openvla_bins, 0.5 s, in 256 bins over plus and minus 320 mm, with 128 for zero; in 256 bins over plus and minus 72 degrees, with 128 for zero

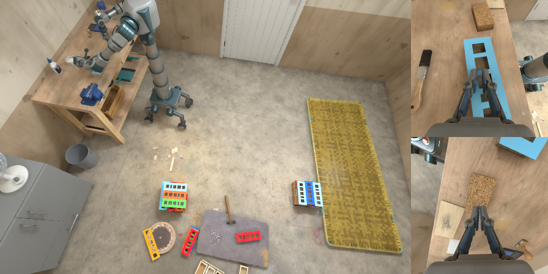R -940 -924 1969, -5 42 91, -96 22 -15, 3. L -1014 -701 1880, 20 -32 93, 96 26 -11, 10. Base. Camera 2316, 0 -43 -90

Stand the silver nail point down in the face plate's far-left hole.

129 151 108 148 71 110 10 128 128 128 128 128 128 27 128 128 128
